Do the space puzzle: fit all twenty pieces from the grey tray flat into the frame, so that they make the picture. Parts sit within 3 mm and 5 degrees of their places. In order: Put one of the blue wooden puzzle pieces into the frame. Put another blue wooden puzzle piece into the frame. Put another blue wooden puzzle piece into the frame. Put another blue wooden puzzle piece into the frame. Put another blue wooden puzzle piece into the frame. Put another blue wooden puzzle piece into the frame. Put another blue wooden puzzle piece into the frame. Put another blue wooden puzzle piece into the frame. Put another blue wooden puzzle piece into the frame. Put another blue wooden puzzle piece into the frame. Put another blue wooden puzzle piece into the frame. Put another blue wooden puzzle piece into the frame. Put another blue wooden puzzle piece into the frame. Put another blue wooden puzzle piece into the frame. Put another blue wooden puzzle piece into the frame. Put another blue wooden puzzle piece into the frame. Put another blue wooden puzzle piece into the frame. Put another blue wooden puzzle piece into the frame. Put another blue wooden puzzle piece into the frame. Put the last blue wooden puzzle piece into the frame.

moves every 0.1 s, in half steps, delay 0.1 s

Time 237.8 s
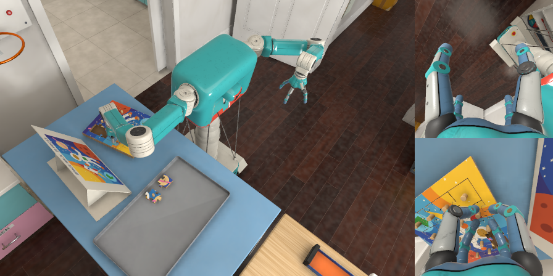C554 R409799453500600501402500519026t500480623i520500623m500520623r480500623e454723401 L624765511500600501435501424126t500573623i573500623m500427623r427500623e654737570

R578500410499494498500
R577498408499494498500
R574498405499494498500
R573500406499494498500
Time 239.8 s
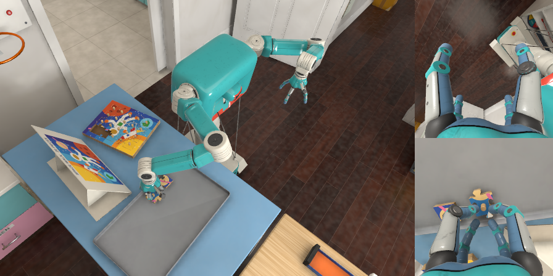C554 R455801389500600500400500504026t500480623i520500623m500520623r480500623e523726402 L624765511500600501435501424126t500573623i573500623m500427623r427500623e654737570

R499528498
R500528500t500504500i496500500m500495500r505500500
R498522501t500505500i495500500
R498514501t500505500i495500500m500494500r506500500
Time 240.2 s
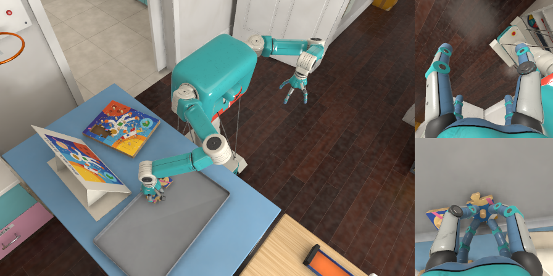C554 R455808388500600501400500504023t500482623i519500623m500519623r482500624e522729401 L624765511500600501435501424126t500573623i573500623m500427623r427500623e654737570

R498506501t500505500i495500500m500494500r506500500
Rt500505500i495500500m500494500r506500500
Rt500505500i495500500m500494500r506500500
Rt500505500i494500500m500494500r506500500
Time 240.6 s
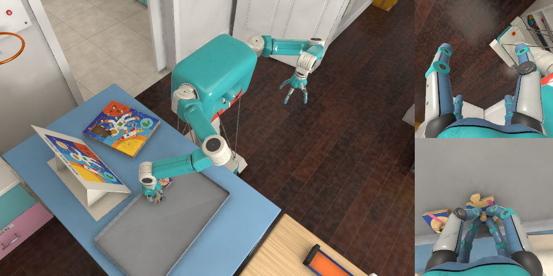C554 R455809388500600500400500504011t500488623i513500623m500512624r488500624e522731400 L624765511500600501435501424126t500573623i573500623m500427623r427500623e654737570

Rt500500499i494500499m500498499r503500499
Rt500503498i496500498m500495497r505500497
R500498500t500507496i491500494m500490494r510500494
R500488500t500510495i488500492m500486492r514500492
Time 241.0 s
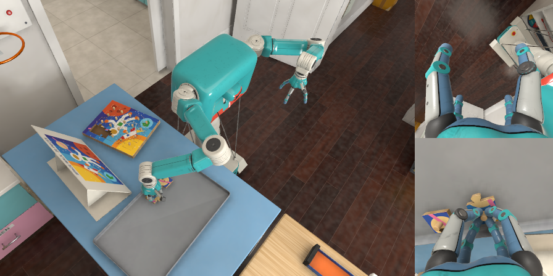C554 R455809388500600500400500504009t500488623i511500624m500511624r489500624e522731401 L624765511500600501435501424126t500573623i573500623m500427623r427500623e654737570

R500476500t500509496i488500493m500487493
R498462501
R497454502i489500494
R494452509500508500500
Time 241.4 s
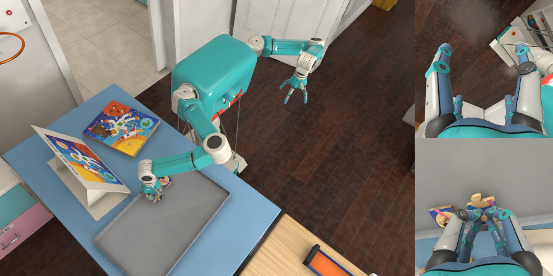C554 R455803388500600500400500504007t500490623i511500623m500510623r490500623e522728401 L624765510500600501435501424126t500573623i573500623m500427623r427500623e654737570

R491456519502516499500
R481466536500530500500
R469478552500546500500
R457488570500562500500
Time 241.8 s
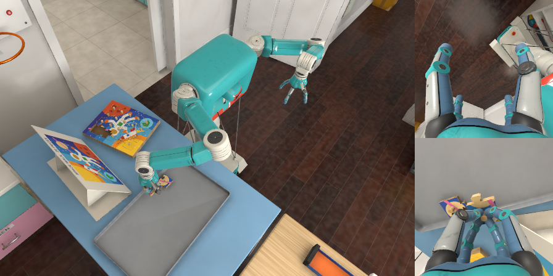C554 R452796394500600500402500521007t500490623i511500623m500510623r490500623e522724402 L624765511500600501435501424126t500573623i573500623m500427623r427500623e654737570

R450494581500574500500
R443498588500580500500
R439498590501584502500
R437496590501584502500
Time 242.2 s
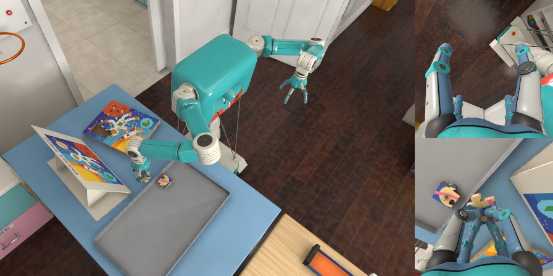C554 R442795411501600500428500569007t500490623i511500623m500510623r490500623e512724398 L624765511500600501435501424126t500573623i573500623m500427623r427500623e654737570

R435496588501584502500
R431496589501584502500
R430498587500584500500
R429498583498584501500
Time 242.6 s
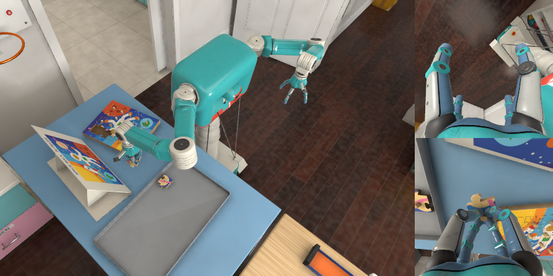C554 R428795431501600501483499599007t500490623i511500623m500510623r490500623e491725393 L624765510500600501435501424126t500573623i573500623m500427623r427500623e654737570

R425496581500586503500
R423496578501584502500
R423496578501584502500
R422498576501584502500
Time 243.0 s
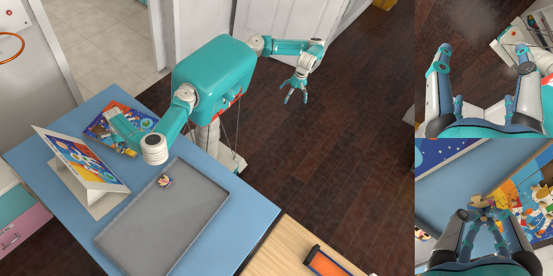C554 R412795448501600501545499589007t500490623i511500623m500510623r490500623e464724396 L624765511500600501435501424126t500573623i573500623m500427623r427500623e654737570

R421498574501584502500
R421498569498580501500
R424500562498576501500
R433502553501568502500
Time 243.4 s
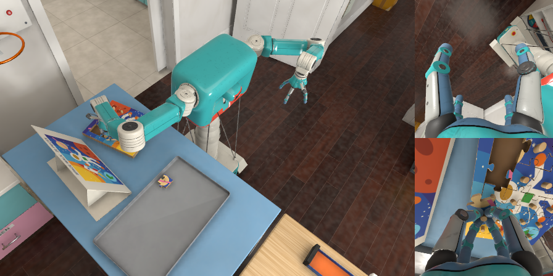C554 R396795464501600500588499548007t500490623i511500623m500510623r490500623e442722408 L624765511500600501435501424126t500573623i573500623m500427623r427500623e654737570

R443504544501556502500
R458506530500542503500
R469508522500530503500
R481508514500518500500
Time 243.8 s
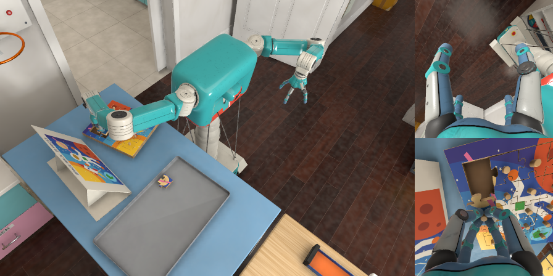C554 R385797472500600501599500511007t500490623i511500623m500510623r490500623e430720419 L624765511500600501435501424126t500573623i573500623m500427623r427500623e654737570

R490506507500510500500
R497506502
R500506500
R500506500
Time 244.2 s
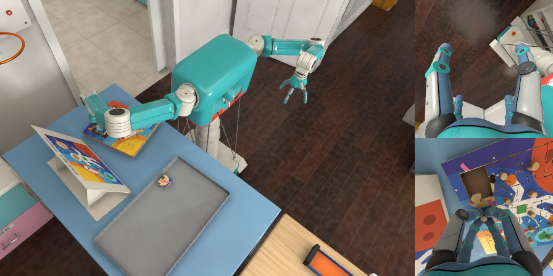C554 R383798474500600501600500505007t500490623i511500623m500510623r490500623e428720422 L624765511500600501435501424126t500573623i573500623m500427623r427500623e654737570

R498506501
R498504501
R500502500
hold
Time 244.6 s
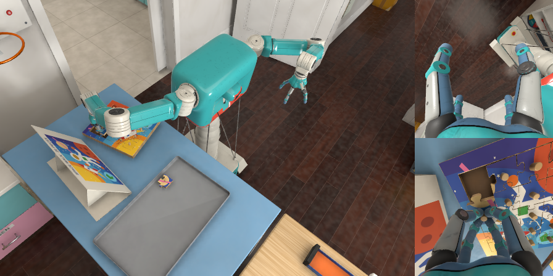C554 R383800474500600501600500505007t500490623i511500623m500510623r490500623e427720422 L624765511500600501435501424126t500573623i573500623m500427623r427500623e654737570

hold
hold
R501506502500502500500
R503514500
R502518499500502500500
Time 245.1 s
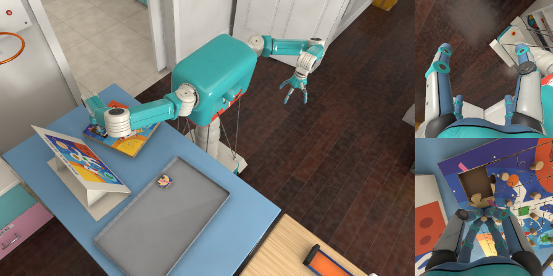C554 R383801474500600501600500504007t500490623i511500623m500510623r490500623e427720422 L624765511500600501435501424126t500573623i573500623m500427623r427500623e654737570

R500516500
R498514501
R500512500
R500512500
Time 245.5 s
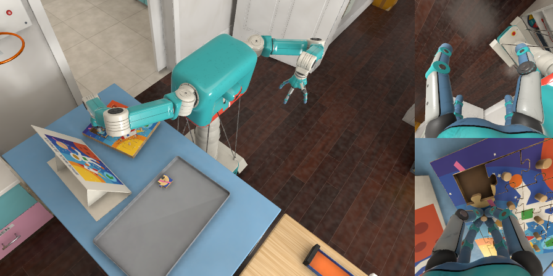C554 R383805474500600501600500503007t500490623i511500623m500510623r490500623e426721423 L624765511500600501435501424126t500573623i573500623m500427623r427500623e654737570

R500512500
R498512501
R498510501t500508495i490500495m499488494
hold
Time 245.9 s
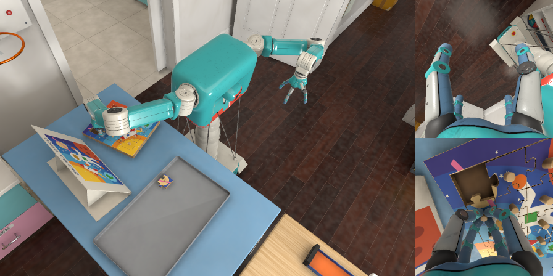C554 R383808474500600501600500504007t500490623i511500623m500510623r490500623e426721424 L624765511500600501435501424126t500573623i573500623m500427623r427500623e654737570

R500504500
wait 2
R500502500t500504498i494500497m499494497r507500497
Rt500501500i499500500m500499500r501500500
R500500500t500498500i502500500m500502500r498500500
Rt500497500i503500500m500503500r497500500
R498498501t500496500i504500500m500504500r496500500
R500494500t500492500i508500500m500509500r490500500
R500488500t500494500i506500500m500509500r490500500
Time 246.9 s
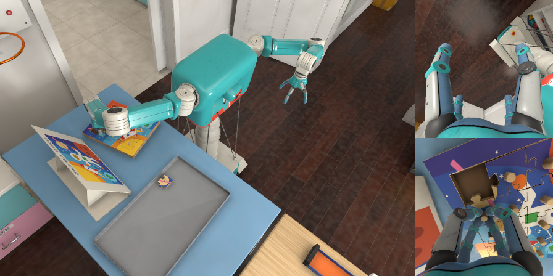C554 R383808474500600501600500504012t500486623i514500623m500512623r488500623e426721424 L624765511500600501435501424126t500573623i573500623m500427623r427500623e654737570

R500480500m500506500r493500500
R498470501r497500500
R500466500
R505468494499494498500
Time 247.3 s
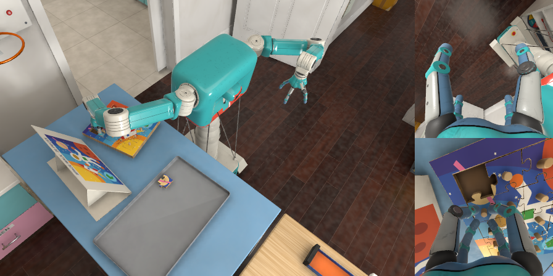C554 R383804474500600501600500504026t500481623i519500623m500520623r480500623e427721423 L624765511500600501435501424126t500573623i573500623m500427623r427500623e654737570

R512472486500484500500
R523482471500470500500
R536494457500456500500
R551500444502440499500
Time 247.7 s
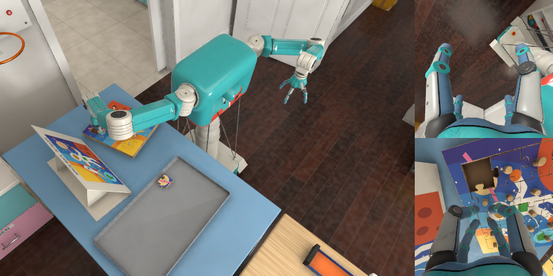C554 R386799470500600501599500515026t500481623i520500623m500520623r480500623e431720418 L624765511500600501435501424126t500573623i573500623m500427623r427500623e654737570

R561500434500428497500
R569500431500422497500e578512441
R573498430500418500500e591512442
R576498431500418500500e599514446
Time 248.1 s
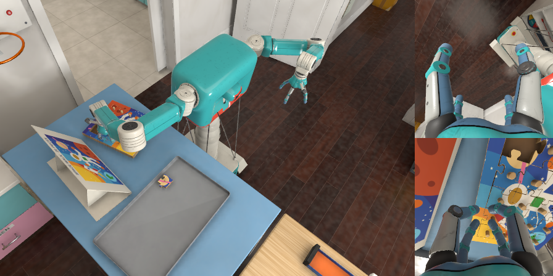C554 R398799457500600501579499561026t500481623i520500623m500520623r480500623e445722406 L624765511500600501435501424126t500573623i573500623m500427623r427500623e654737570

R576500431500418497500e600506458
R578500434500416497500e604502467
R582500436500416497500
R583498438499416498500
